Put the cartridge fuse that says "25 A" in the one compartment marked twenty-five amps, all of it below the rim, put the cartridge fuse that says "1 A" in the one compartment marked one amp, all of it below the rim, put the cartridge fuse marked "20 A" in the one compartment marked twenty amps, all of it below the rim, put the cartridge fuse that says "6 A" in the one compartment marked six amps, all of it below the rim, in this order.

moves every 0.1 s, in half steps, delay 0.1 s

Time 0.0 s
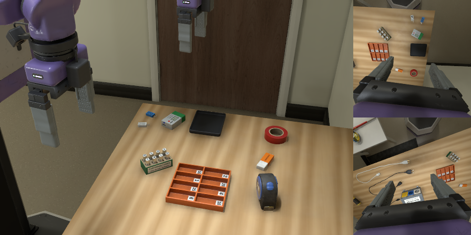C533 R457597388500600500537500593094e374542373 L511603488500600500537500593094e438529526

hold
R502504506500502500500 L496504498500496500500
R505510512500508500500 L492510494500488500500
R512522527500516500500 L484522484500474500500
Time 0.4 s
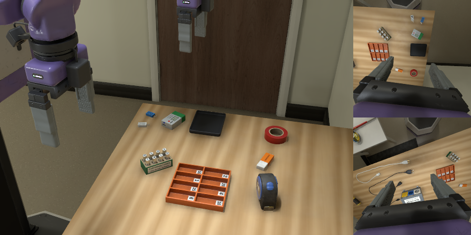C533 R457597388500600500537500593094e375542373 L510603488500600500536500593094e438529526

R519536541501526502500 L475534474501456502500
R527550561504538505500 L466548463501438507500
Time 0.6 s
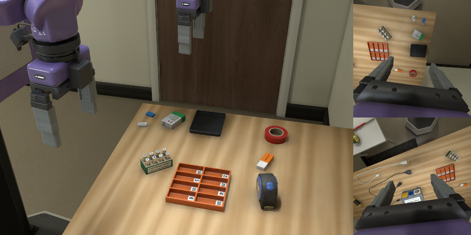C533 R458599390500600500540500592094e375542374 L509604487500600500531500595094e437529525

R535564575508548509494e563494538 L457562455500422516500
R542576590512558514500e580502545 L452572446498408525500
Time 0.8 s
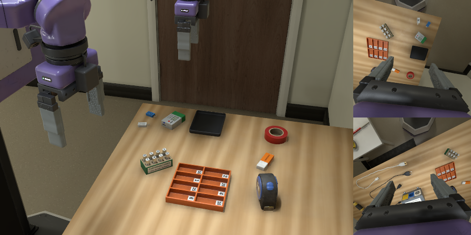C533 R460602394499600501548500588094e378540376 L507608484499600500516500599094e436529522

R550584599518566519487e591514546 L447582440494396534500
R552592605524572522500e597526544 L446588436485388541500
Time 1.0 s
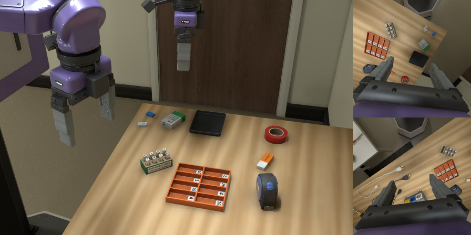C533 R463608401496600503561500579088e384540380 L503613480494600499492500600094e436531517

R556596610532574523484 L445592434476382543500
R556598610539576522500 L446594436464378544500
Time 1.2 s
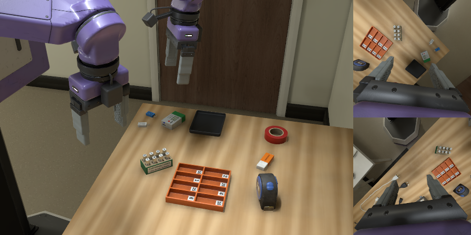C533 R467615409491599510575500566075e392542384 L499620475484599493462500593094e439533514

R556600610542578519487 L447594437455374540500
R554598601546578514500 L451592442447376534500
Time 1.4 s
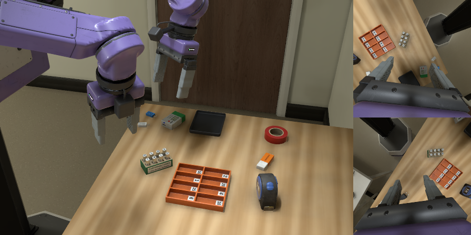C533 R471623418488597522587500549059e400545386 L494628470477595478433501575094e441535514

R551596595547576510494 L456588448441380526500e548510598
R541578573541564505500 L468572465450400516500
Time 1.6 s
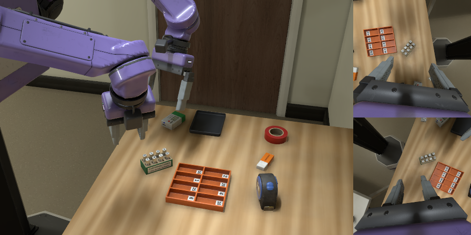C533 R476631427489593536596500529046e406550387 L490636464479588458412501547094e444535518

R528554549530546501500 L477550482467430507500
R518532527520528499500 L486532493481456503500
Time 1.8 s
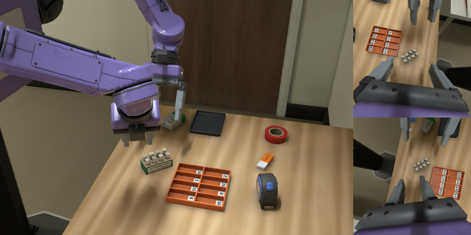C533 R479639434495587549600500509040e409555386 L487643460491579439401501516094e448536527

R510520515513518497500 L489520496486472499500
R507516512512516498500 L492516494486478499500
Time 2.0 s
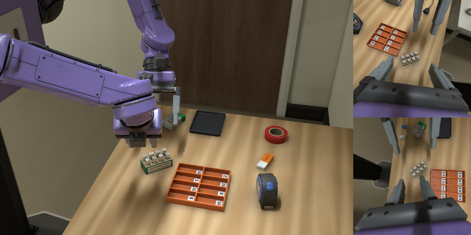C533 R481642437500584554600500500040e409558385 L486646459499575433400500501094e452538534

R507516512509514498500 L487518490487480500500
R507516512510514499500 L480520485488482502500
